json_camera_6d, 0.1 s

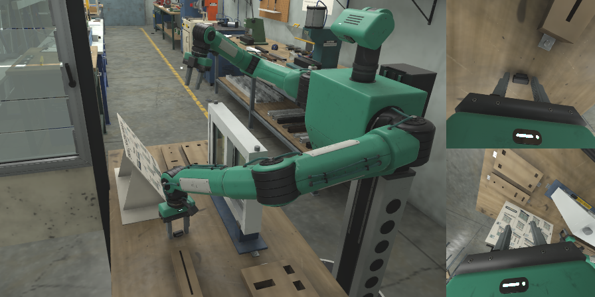R -127 -264 1416, -25 90 35, 82 39 -41, 42. L -151 282 1153, -2 90 44, -87 20 -45, 48. Base. Camera 1577, 2 -90 -44
{"right": {"position": [-0.127, -0.264, 1.416], "rotation": [0.513, -0.186, 0.838, 0.820, 0.394, -0.415], "gripper": 0.042}, "left": {"position": [-0.151, 0.282, 1.153], "rotation": [0.492, 0.396, -0.775, -0.870, 0.200, -0.450], "gripper": 0.048}, "base": [0.000, 0.000, 0.000]}

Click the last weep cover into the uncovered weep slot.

{"right": {"position": [-0.127, -0.264, 1.416], "rotation": [0.513, -0.185, 0.838, 0.820, 0.395, -0.414], "gripper": 0.042}, "left": {"position": [-0.151, 0.282, 1.153], "rotation": [0.492, 0.396, -0.775, -0.870, 0.199, -0.450], "gripper": 0.024}, "base": [0.000, 0.000, 0.000]}
